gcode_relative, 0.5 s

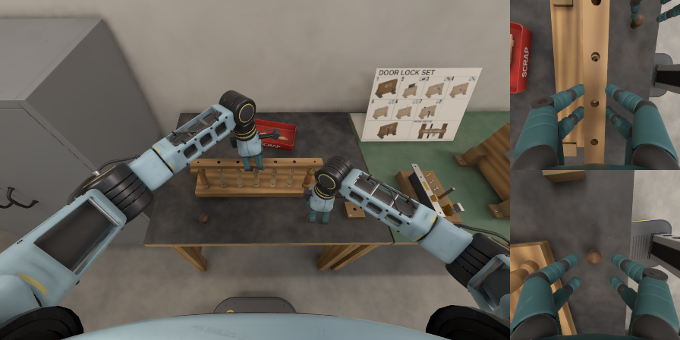R 415 -193 81, 0 0 -100, -100 8 0, 44, tips 19 -30 131, 19 30 131, -19 30 131, -19 -30 131. L 535 -5 185, 0 -21 -98, -100 -1 0, 23, tips 19 20 131, 19 -20 130, -19 -20 130, -19 19 131. Base. Head 0 55. Camera 127 -1 732, 57 0 -82, 0 -100 0

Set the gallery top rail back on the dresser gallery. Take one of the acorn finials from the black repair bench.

T1 G91 G1 X0.0 Y0.0 Z0.0 A0.0 B0.0 C0.0 S43.9
T2 G91 G1 X-0.2 Y0.8 Z-12.4 A-0.2 B0.3 C0.0 S8.5
